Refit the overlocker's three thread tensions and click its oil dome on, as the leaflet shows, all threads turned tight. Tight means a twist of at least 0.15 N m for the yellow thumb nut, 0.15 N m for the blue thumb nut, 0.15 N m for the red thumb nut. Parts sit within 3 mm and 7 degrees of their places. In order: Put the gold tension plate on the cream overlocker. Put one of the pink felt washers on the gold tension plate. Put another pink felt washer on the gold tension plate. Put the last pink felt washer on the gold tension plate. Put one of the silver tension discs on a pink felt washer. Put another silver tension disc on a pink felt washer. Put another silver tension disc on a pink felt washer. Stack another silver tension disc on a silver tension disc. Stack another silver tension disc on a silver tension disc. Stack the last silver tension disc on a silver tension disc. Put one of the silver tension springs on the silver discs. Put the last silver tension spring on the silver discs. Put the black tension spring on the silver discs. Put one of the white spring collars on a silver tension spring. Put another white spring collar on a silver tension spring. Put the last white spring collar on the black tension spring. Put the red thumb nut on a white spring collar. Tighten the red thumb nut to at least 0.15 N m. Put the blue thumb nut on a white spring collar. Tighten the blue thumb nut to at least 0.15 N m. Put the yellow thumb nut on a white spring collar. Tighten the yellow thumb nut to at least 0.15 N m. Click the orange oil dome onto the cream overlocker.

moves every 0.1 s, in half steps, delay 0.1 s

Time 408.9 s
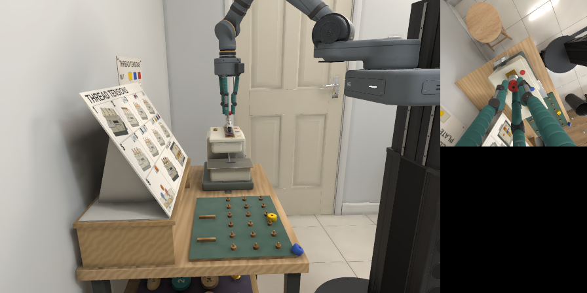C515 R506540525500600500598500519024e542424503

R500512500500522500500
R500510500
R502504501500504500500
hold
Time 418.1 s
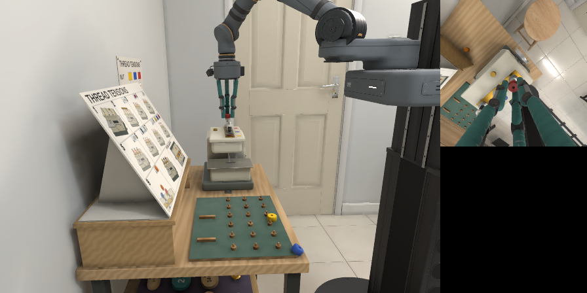C515 R506542524500600500518500598024e541432492

R502498501500602500500
R502498501500564500500
R502498501500524500500
hold
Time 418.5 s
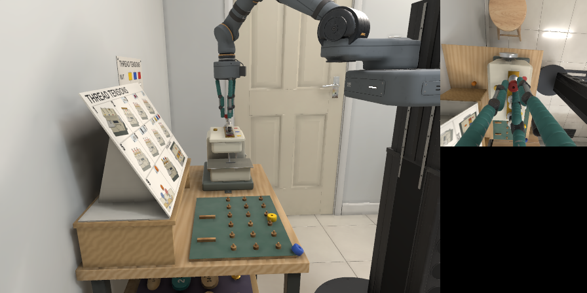C515 R506542524501600500570500571024e541434491

hold
R502498501502452501510
R502498501500406500508
R502498501500388500500
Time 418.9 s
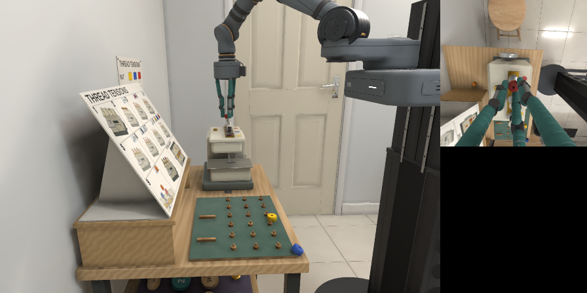C515 R506542525500600500552500585029e541433492

R498500499500390500500
R498500499500390500500
R501500498500388500500
R500500500500388500500
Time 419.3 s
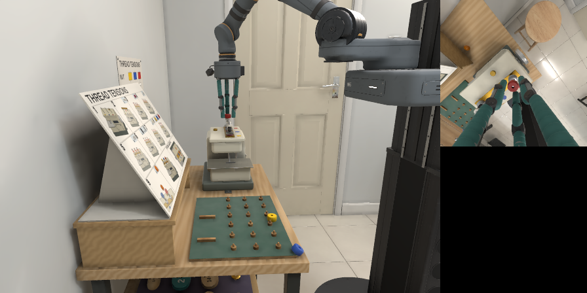C515 R506542525500600500472500596032e541431493

R500500500500388500500
R500500500500388500500
R500500500500390500500
R500500500500390500500
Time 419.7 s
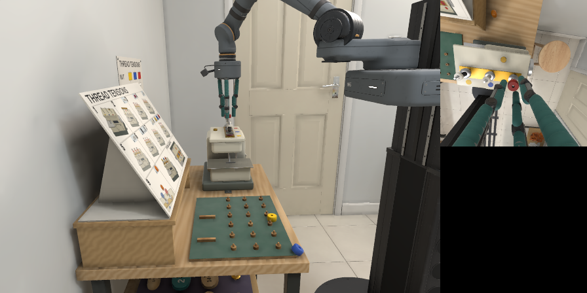C515 R506542525500600500410500544032e540429495

R500500500500390500500
R500500500498390499500
R500500500501388498500
R500500500500388500500
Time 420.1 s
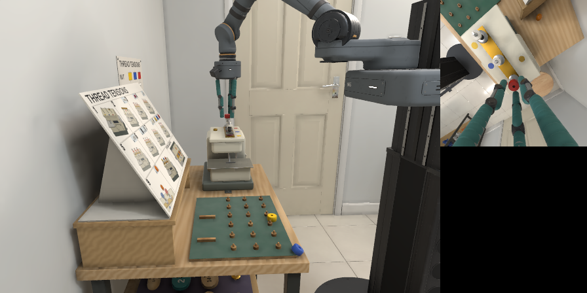C515 R506542525500600500407500464032e540428497

R499500497500388500500
R500500500500390500500
R500500500498390499500
R500500500498390499500
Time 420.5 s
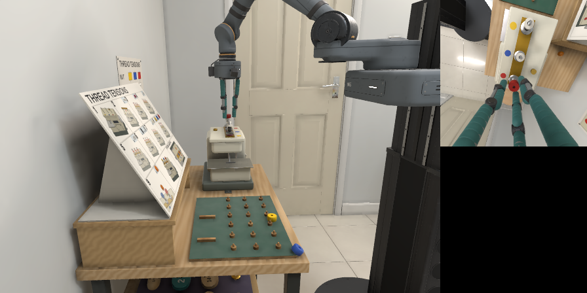C515 R506542525500600500464500407032e540426499

R500500500500388500500
R500500500500390500500
R500500500500390500500
R500500500500390500500
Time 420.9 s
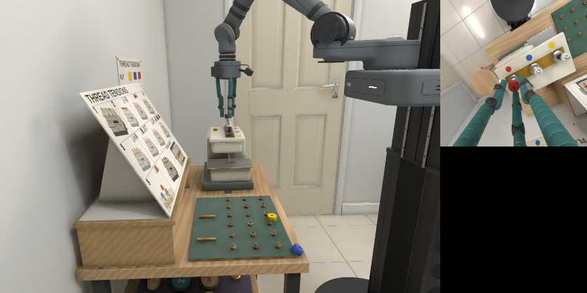C515 R506542524500600500545500411032e541426501

R500500500500388500500
R500500500500388500500
R500500500500388500500
R500500500500390500500
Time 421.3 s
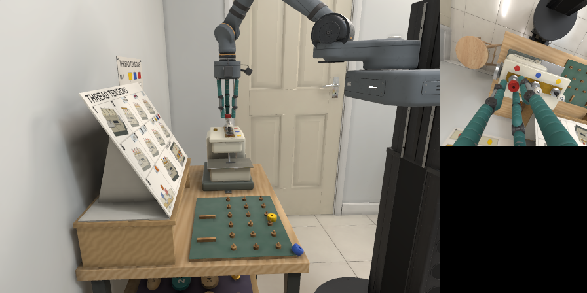C515 R506542524500600500596500473032e542425503

R500500500500404500485
R500500500500480500500
R500500500500566500500
R500500500500606500500
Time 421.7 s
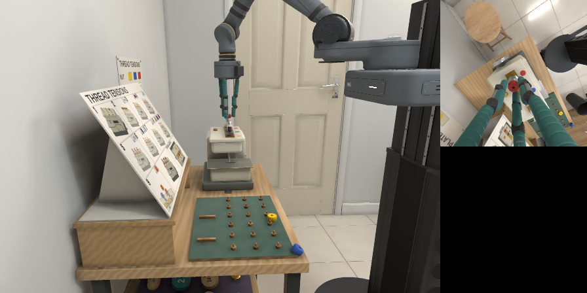C515 R506542524500600500600500509026e542425503

R502500501500612500500
R502500501500612500500
R502500501500610500500
R502500501500610500490
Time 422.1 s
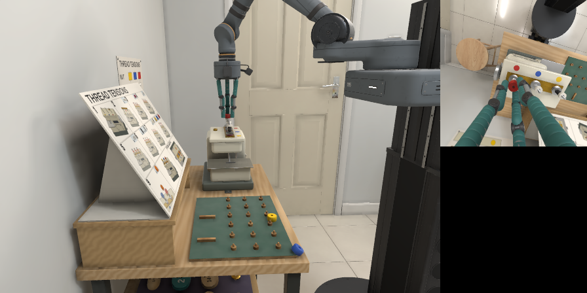C515 R506542524500600500574500433024e541425502

R502500501500612500500
R502500501499612502500
R502500501499612502500
R502500501500612500500
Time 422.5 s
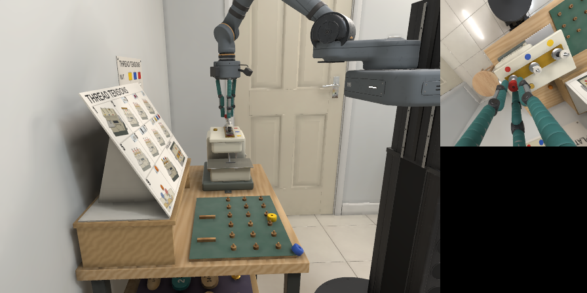C515 R506542524500600500500500400024e540426500

R502500501500612500500e498508484
R502500501500612500500
R502500501500610500500
R502500501500610500500
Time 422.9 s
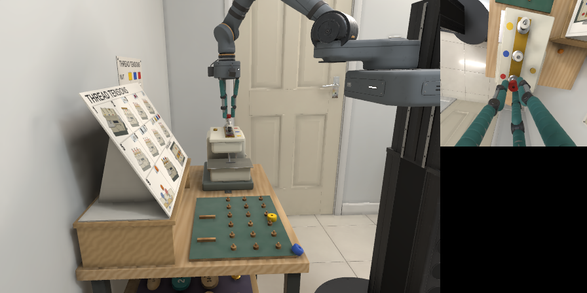C515 R506542524501600500426500433024e540428497

R502500501500610500500
R502500501500612500500
R502500501502612501500
R502500501502610501500
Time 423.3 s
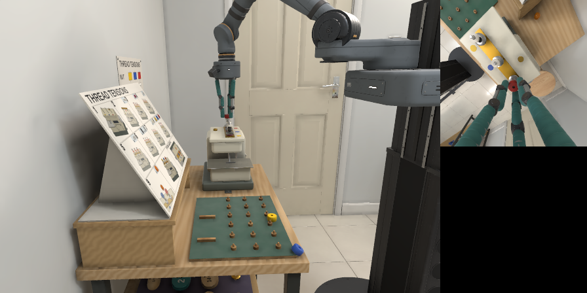C515 R506542524501600500400501510024e540429495

R502498501500610500500
R502498501500610500500
R502498501502612501500
R502498501502610501500
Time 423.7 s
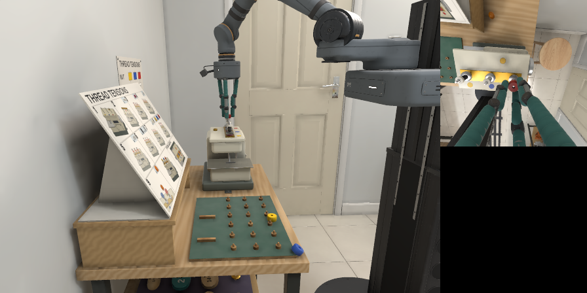C515 R506542524500600500440501580024e540431494

R502498501500612500500
R502498501500612500500
R502498501500610500500
R502498501502610501500
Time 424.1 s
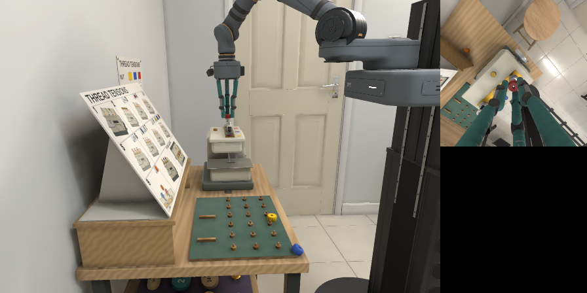C515 R506542524500600500519500598024e541433492

R502498501502602501500
R502498501500566500500
R502498501500524500500
hold
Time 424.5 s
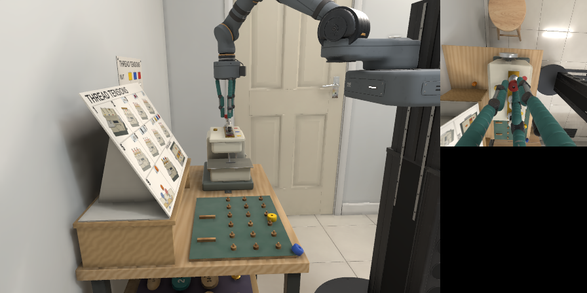C515 R506542524500600500571500571024e541434491

hold
R502498501500454500510
R502498501500406500508
R502498501500388500500
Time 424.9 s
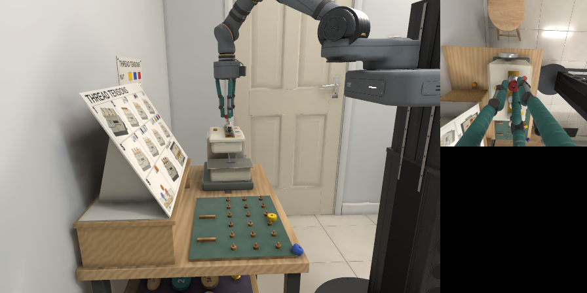C515 R506542525501600500554500584029e541433492

R498500499500388500500
R498500499500390500500
R500500500500388500500
R500500500500388500500
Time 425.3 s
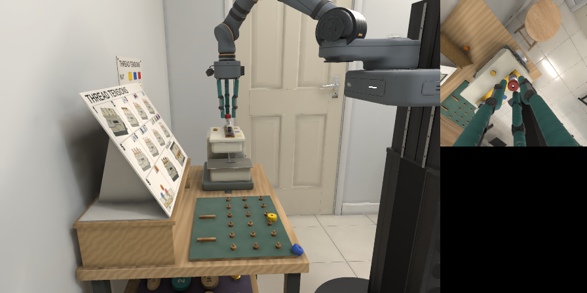C515 R506542524501600500473500596032e540431493

R500500500500390500500
R500500500500388500500
R500500500500388500500
R500500500500390500500
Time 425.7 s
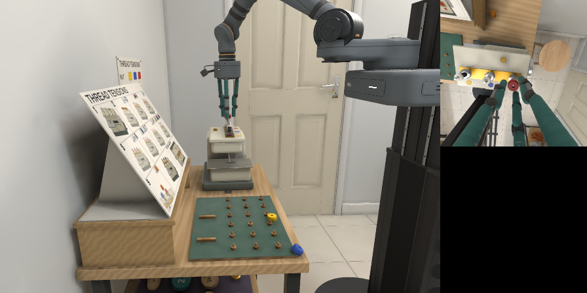C515 R506542525500600500411500545032e540429495

R500500500500390500500
R500500500498390499500
R500500500498388499500
R500500500500388500500
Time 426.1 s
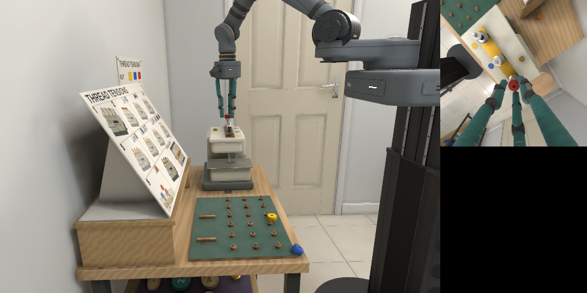C515 R506542525500600500407500465032e540428497

R500500500500388500500
R500500500500390500500
R500500500500390500500
R500500500498390499500
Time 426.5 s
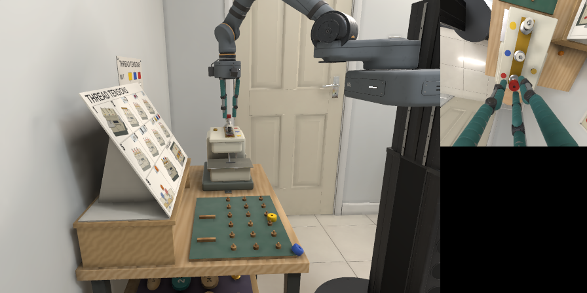C515 R506542525500600500464500407032e541426499

R500500500498390499500
R500500500500390500500
R500500500500388500500
R500500500500390500500
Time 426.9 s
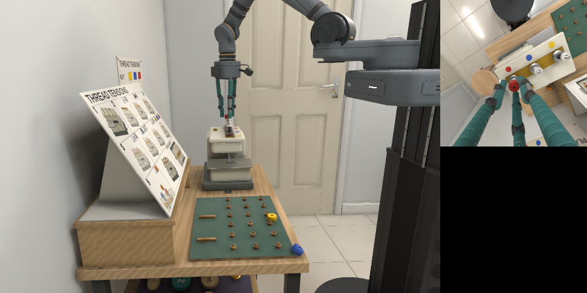C515 R506542525500600500544500410032e541426501

R500500500500388500500
R500500500500388500500
R500500500500388500500
R500500500500390500500
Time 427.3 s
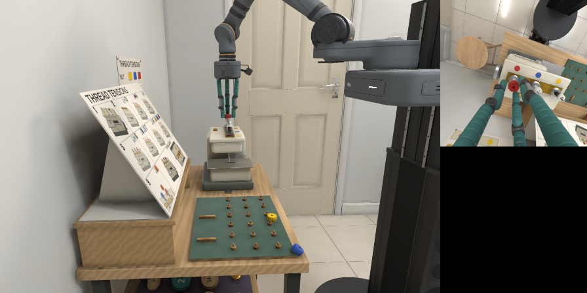C515 R506542525500600500596500473032e542425503

R500500500500404500485
R500500500500482500500
R500500500500564500500
R500500500500604500500
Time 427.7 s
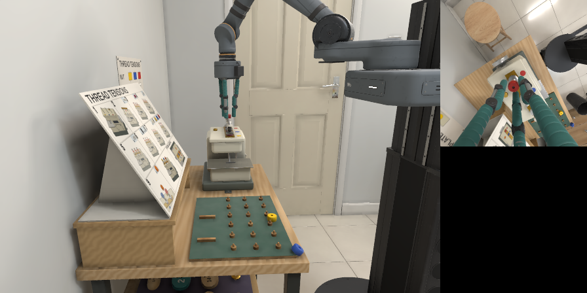C515 R506542524500600500600500509027e542425503

R502500501500612500500
R502500501500614500500
R502500501500612500500
R502500501500610500490
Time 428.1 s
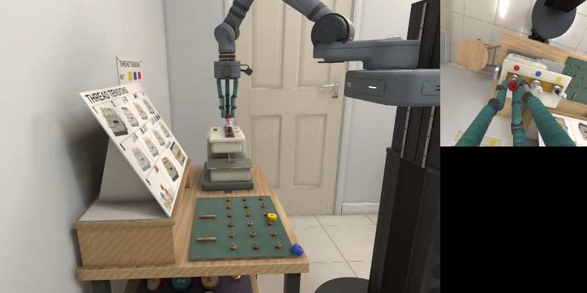C515 R506542524500600500574500433024e541425502

R502500501500612500500
R502500501499610502500
R502500501499610502500
R502500501500612500500
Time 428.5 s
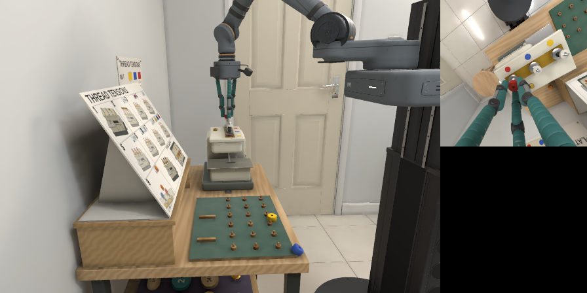C515 R506542524500600500500500400024e540426500

R502500501500612500500
R502500501500610500500
R502500501500612500500e500508483
R502500501499612502500
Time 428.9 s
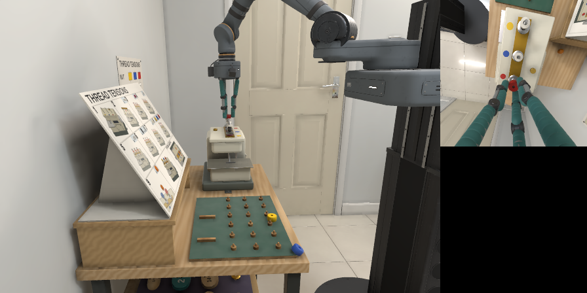C515 R506542524500600500426500433024e540428497

R502500501500610500500
R502500501500610500500
R502498501500610500500
R502498501500612500500
